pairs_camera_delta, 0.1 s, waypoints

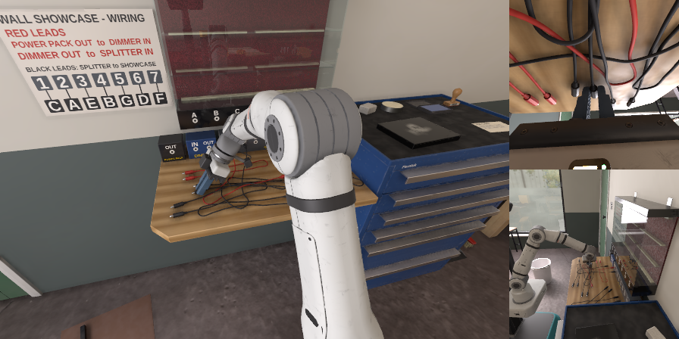R -167 60 700, -54 78 32, 34 56 -76, 11. Base. Camera 480, 0 -81 -59

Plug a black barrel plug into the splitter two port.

position x=+21 y=-62 z=-24 rotation rx=-0.1 ry=+8.6 rz=+6.9 grip=-11 | base forward=-1 left=+0 turn_left=+0.0
